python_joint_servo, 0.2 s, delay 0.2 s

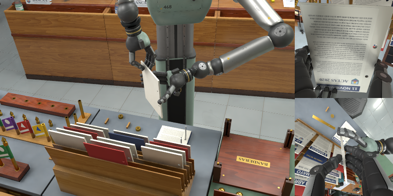R joints 127 51 -111 130 -69 21 57, 429 -177 432, 5 19 -98, -41 90 16, 4, tips 0 -12 144, 23 9 146, 0 10 147, -23 10 146. L joints 66 30 -117 113 31 -13 -31, 461 -156 333, 39 -92 -9, 92 39 -5, 126, tips 0 82 141, 23 -83 141, 0 -82 141, -23 -82 142. Torso joints 889. Base. Camera 1560 -166 1165, -78 -1 -62, 4 100 -6
right.servo_j([2.209, 0.897, -1.943, 2.268, -1.211, 0.370, 0.990])
right.gripper.move(0.004)
right.move_thumb(0.000, -0.012, 0.144)
right.move_index(0.023, 0.009, 0.146)
right.move_middle(0.000, 0.010, 0.147)
right.move_ring(-0.023, 0.010, 0.146)
left.servo_j([1.153, 0.523, -2.033, 1.968, 0.549, -0.219, -0.538])
left.gripper.move(0.126)
left.move_thumb(0.000, 0.082, 0.141)
left.move_index(0.023, -0.083, 0.141)
left.move_middle(0.000, -0.082, 0.141)
left.move_ring(-0.023, -0.082, 0.142)
torso.move(0.889)
base.move(0.000, 0.000, 0.000)

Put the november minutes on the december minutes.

right.servo_j([2.254, 0.914, -1.948, 2.223, -1.278, 0.411, 0.851])
right.gripper.move(0.020)
right.move_thumb(0.000, -0.020, 0.145)
right.move_index(0.023, 0.018, 0.146)
right.move_middle(0.000, 0.019, 0.147)
right.move_ring(-0.023, 0.019, 0.146)
left.servo_j([1.227, 0.520, -2.032, 2.033, 0.323, -0.478, -0.305])
left.move_thumb(0.000, 0.064, 0.148)
left.move_index(0.023, -0.073, 0.145)
left.move_middle(0.000, -0.073, 0.146)
left.move_ring(-0.023, -0.073, 0.145)
